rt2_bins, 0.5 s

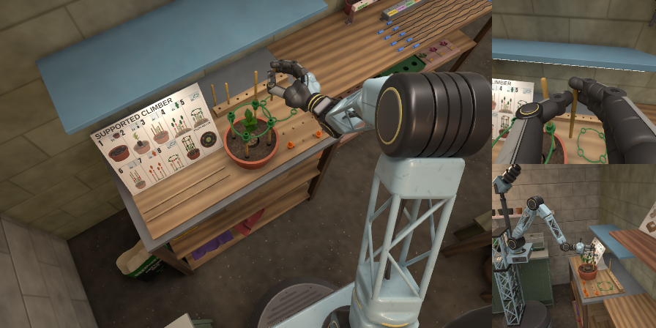R 824 -196 1235, 96 18 -20, 18 -98 0, 4, tips 0 -13 174, 30 -1 173, 0 14 179, -30 95 176. Base. Camera 209 182 2051, 40 -16 -90, -44 -90 -3

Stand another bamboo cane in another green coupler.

0 107 197 179 127 128 93 255 128 128 128 128 128 128 128 128 128 128 128 128 128 128 128
